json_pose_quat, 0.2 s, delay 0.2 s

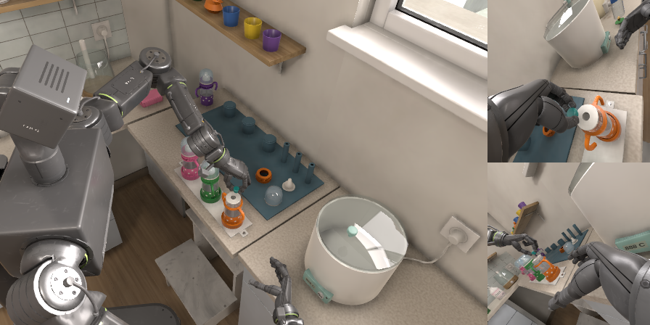R 498 -47 91, -64 76 -13, 76 65 0, 76, tips 13 -5 105, 18 83 105, 3 84 105, -10 84 102, -24 84 88. L 449 203 152, 0 0 -100, -99 17 0, 14, tips 13 -27 104, 20 -52 105, 5 -54 105, -8 -36 47, -18 -35 42. Base. Camera 336 -524 1028, 12 68 -72, 99 -13 5
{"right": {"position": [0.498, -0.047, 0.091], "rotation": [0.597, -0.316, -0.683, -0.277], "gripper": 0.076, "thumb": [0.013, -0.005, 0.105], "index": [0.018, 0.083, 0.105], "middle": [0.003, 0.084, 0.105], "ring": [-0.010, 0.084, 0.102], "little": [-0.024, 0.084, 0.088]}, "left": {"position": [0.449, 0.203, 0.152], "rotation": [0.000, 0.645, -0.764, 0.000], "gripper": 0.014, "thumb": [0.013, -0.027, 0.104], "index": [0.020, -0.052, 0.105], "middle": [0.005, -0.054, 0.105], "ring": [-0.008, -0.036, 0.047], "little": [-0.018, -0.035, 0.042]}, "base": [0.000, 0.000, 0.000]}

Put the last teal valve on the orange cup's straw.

{"right": {"thumb": [0.013, -0.006, 0.105]}, "left": {"position": [0.442, 0.191, 0.148], "rotation": [0.003, 0.645, -0.765, -0.001], "gripper": 0.000, "thumb": [0.014, -0.034, 0.102], "index": [0.020, -0.048, 0.104], "middle": [0.005, -0.050, 0.103], "little": [-0.018, -0.035, 0.043]}}
